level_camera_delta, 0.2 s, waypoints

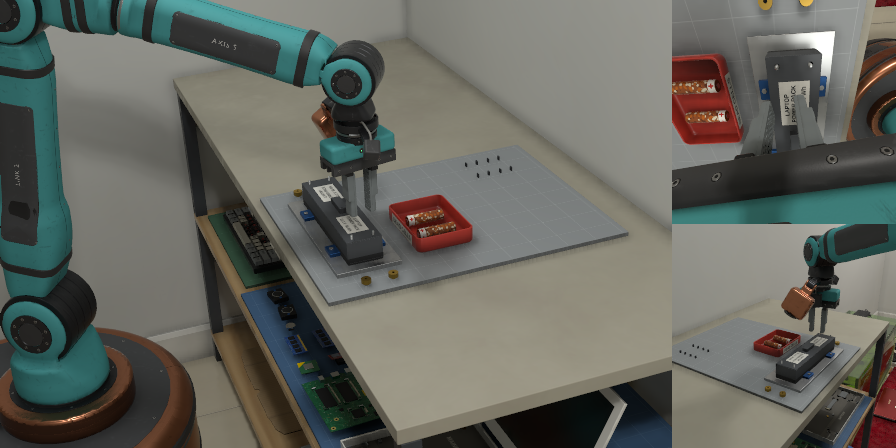R -15 804 1604, 0 100 1, -88 0 -47, 23. Camera 898, -3 46 89, 100 7 0

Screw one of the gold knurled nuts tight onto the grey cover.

R534519436499481499500
